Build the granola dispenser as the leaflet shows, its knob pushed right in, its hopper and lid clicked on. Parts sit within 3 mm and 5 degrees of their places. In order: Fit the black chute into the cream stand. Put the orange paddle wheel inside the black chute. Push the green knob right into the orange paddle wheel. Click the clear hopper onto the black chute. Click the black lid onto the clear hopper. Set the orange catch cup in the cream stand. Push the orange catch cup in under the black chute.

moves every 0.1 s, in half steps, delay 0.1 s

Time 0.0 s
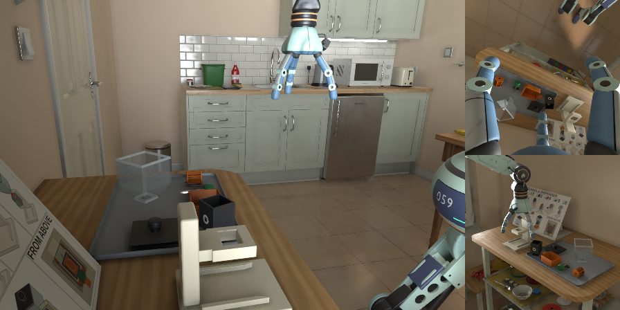C515 R539516455500600500516500401142t500418647i571541647m429541647e618419442

hold
B504498501
B513493503
B526487505
B538481508
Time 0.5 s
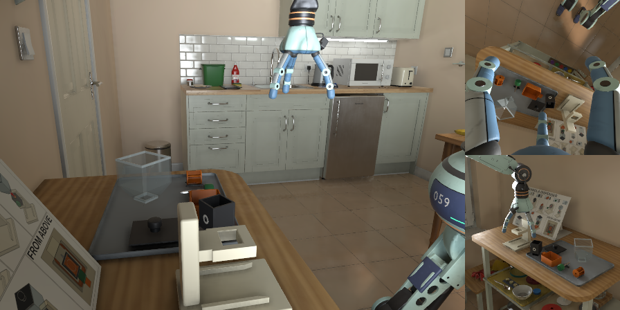C515 R536516455499600500516500401142t500418647i571541647m429541647e615419442

B548476510
B553473511
B552473511
B549475510
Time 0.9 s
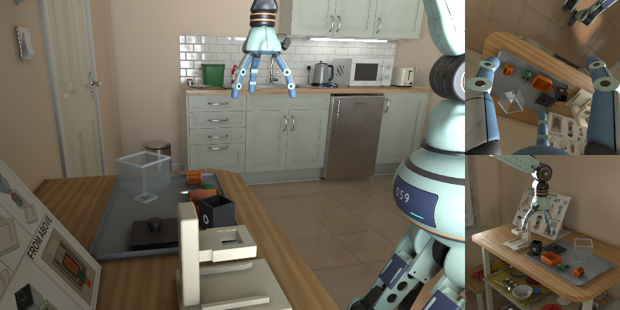C515 R512516459500600500519500402142t500418647i571541647m429541647e595419448

B542479509
B534483507
B522489505
hold
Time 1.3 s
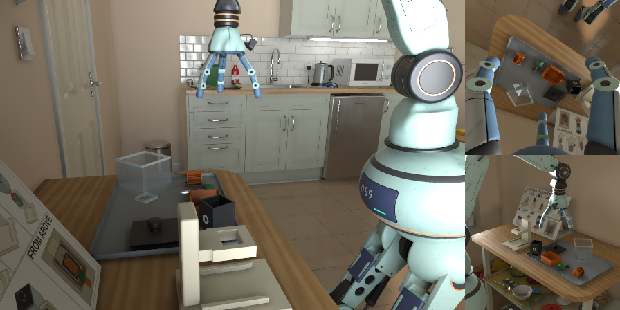C515 R492516461500600500522500402142t500418647i571541647m429541647e574419452

hold
hold
hold
hold
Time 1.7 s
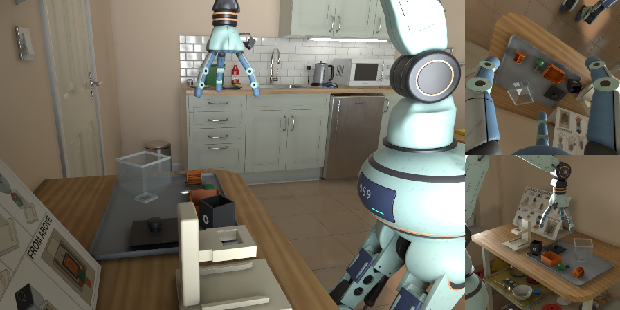C515 R493516461500600500522500402142t500418647i571541647m429541647e572419453

hold
hold
hold
hold
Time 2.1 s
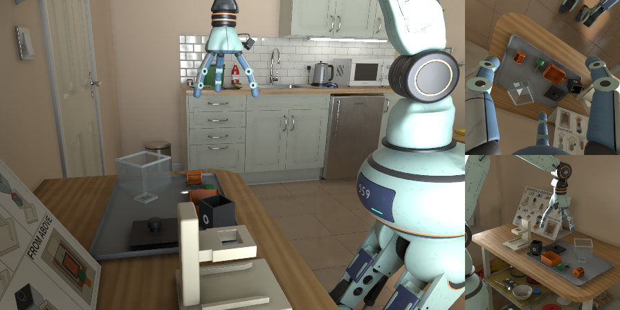C515 R492516461500600500522500402142t500418647i571541647m429541647e572419453

hold
R499512482500492500500t500512500i490494500m510494500
R499526462500482500500
R498540444500474500500t500510499i491495499m509495499
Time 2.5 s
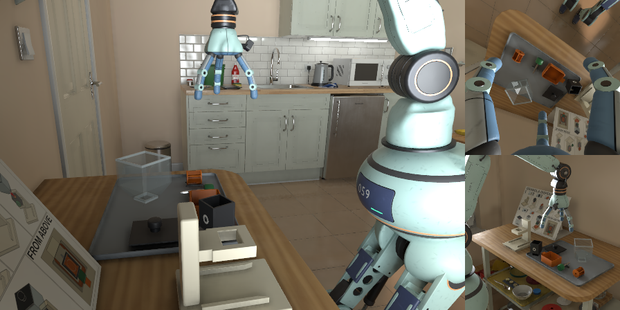C515 R492518458500600500526500403134t500425647i565537647m435537647e572419452

R499550432500468500500t500507499i491495499m509495499
R497554424500464500500t500506500i490495500m510495500
R497554424500464500500t500506500i490494500m510494500
R497554424500464500500t500506500i489494500m511494500
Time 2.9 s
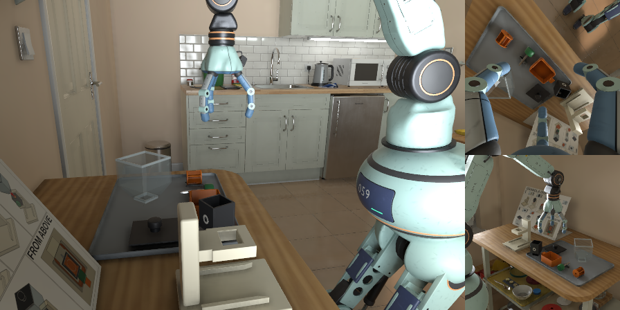C515 R492529443500600500549500413109t500435647i553531647m447531647e567422448

R497554426498464500500t500507500i490494500m510494500
R497556424498464502500t500508500i496497500m504497500
R498554422498464502500t500508500i496497500m504497500
R497554424500466500500t500509500i497498500m503498500
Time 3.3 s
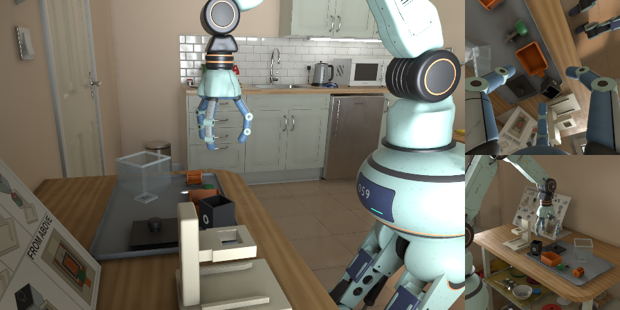C515 R491541427500600500571500429089t500444647i544525647m456525647e561426442

R497554424500466500500t500498500i498499500m502499500
R497554424498464500500t500509499i484491497m516491497
R499550430498466500500t500504500i499500500m501500500
R500542444500474500500t500514499i487493498m513493498
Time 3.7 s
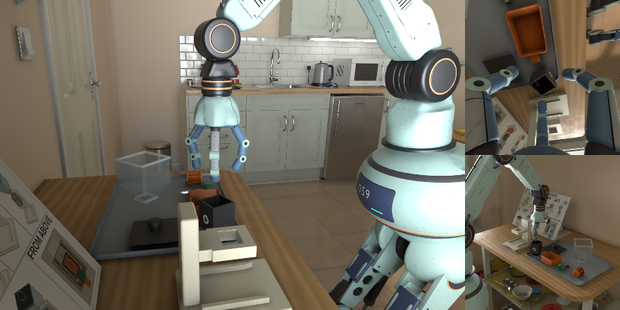C515 R491553410501600500587500450070t500451646i535520646m465520646e554433434

R499532456500480502500t500500501i507504501m493504501
R500516476498488502500
Rt500495500
R500500502
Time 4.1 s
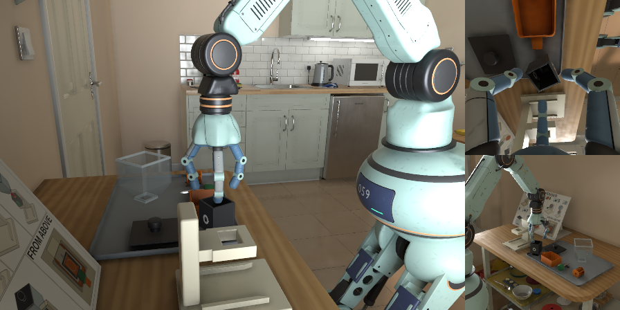C515 R491558402500600500592500462074t500454647i539522646m461522646e550437429

hold
hold
hold
R502512498500502500500
R502526498500504500500
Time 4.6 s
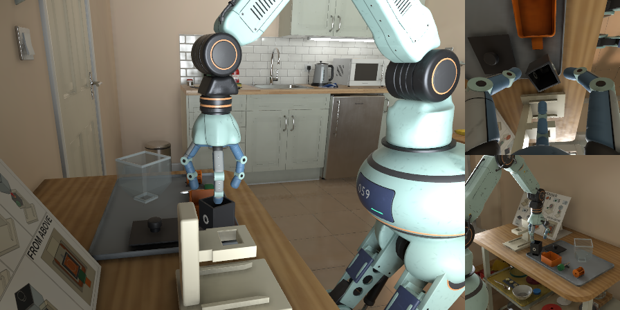C515 R491558402500600500592500462078t500453646i541523646m459523646e550438429

R500534498
R500532498500502500500
R500526500
R502522500
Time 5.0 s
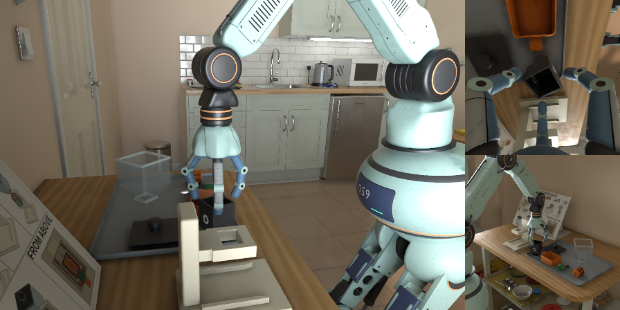C515 R491564402500600500592500460078t500453646i541523646m459523646e547440427

R500516500
R500512500
hold
hold
